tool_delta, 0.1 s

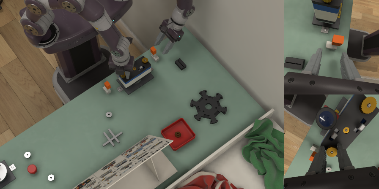R -127 1723 923, 0 100 0, 99 0 -15, 29. L 36 1774 1082, -43 84 -32, -60 0 80, 46. Base. Camera 1833, -3 90 43, 100 3 0

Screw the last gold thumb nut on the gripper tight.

R500500500500500438500 L500500500500500500500 B500500500
